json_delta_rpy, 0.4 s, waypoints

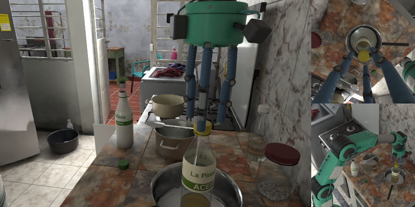R 541 -470 259, 0 0 -100, -83 -55 0, 55. Camera 244 -719 423, 55 76 -34, 81 -58 1

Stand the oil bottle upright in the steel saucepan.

{"arm": {"position": {"x": -17.6, "y": 16.7, "z": 53.4}, "rotation": {"roll": -4.6, "pitch": -4.9, "yaw": 0.2}, "grip": 0.56}}
